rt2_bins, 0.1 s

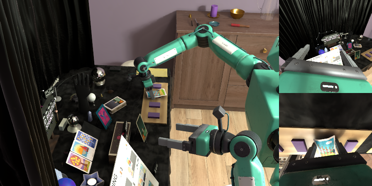R 580 -471 774, -29 -6 -96, 23 -97 -1, 63. L 492 337 1215, 90 -38 -22, -43 -86 -28, 110. Base. Camera 532 1035 1857, 6 -81 -58, -100 -8 0

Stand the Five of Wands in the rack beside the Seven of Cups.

0 128 128 128 128 128 128 110 128 128 128 128 128 128 0 128 128 128
